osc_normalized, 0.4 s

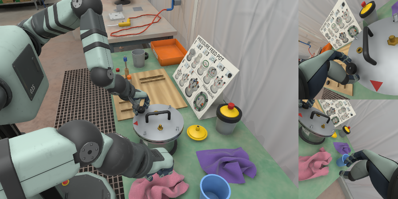R 469 -313 259, 0 0 -100, 91 42 0, 22, tips 13 22 105, 20 56 105, 5 56 105, -8 34 56. L 464 36 166, 0 1 -100, -74 -67 -1, 44, tips 13 -11 104, 20 -67 105, 5 -68 105, -9 -34 52. Camera 427 -577 719, 9 77 -63, 99 -14 -3

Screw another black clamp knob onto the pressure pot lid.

[0.000, 0.000, 0.000, 0.000, 0.000, 0.000, 0.45, 0.000, 0.000, 0.000, 0.000, 0.000, 0.000, 0.000, 0.000, 0.000, 0.000, 0.000, 0.000, 0.001, 0.005, 0.039, 0.000, 0.000, 0.000, -0.11, 0.000, 0.000, 0.000, 0.000, 0.000, 0.000, 0.000, 0.000, 0.000, 0.000, 0.002, 0.007]
